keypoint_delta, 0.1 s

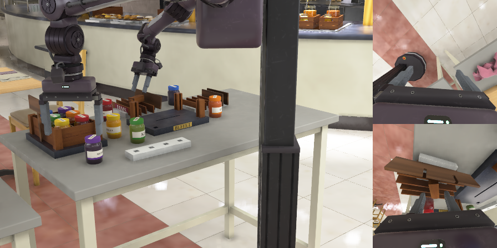R -217 487 2121, -27 86 -43, 86 0 -52, 48. L -268 342 1088, 0 100 0, -99 0 10, 110. Base. Camera 586, -1 29 96, 100 2 0

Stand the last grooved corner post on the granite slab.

R499518500501501501502501501 L500500500499500500499500500 B500500500
